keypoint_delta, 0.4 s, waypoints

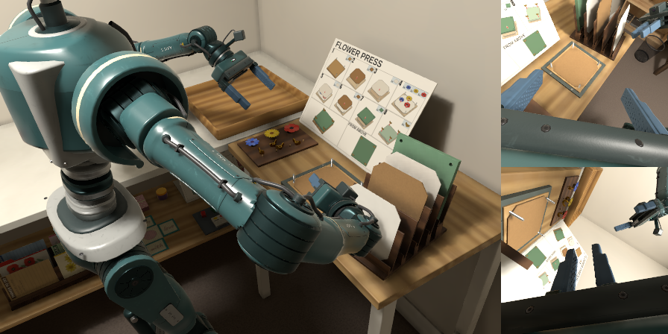R 101 620 758, -23 16 96, -69 -73 -4, 22. L -25 529 1032, 66 61 -44, -56 0 -83, 110. Base. Camera 793, -5 60 80, 100 9 0

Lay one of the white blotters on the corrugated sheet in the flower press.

R557449506456562461443580449 L500500500 B500500500
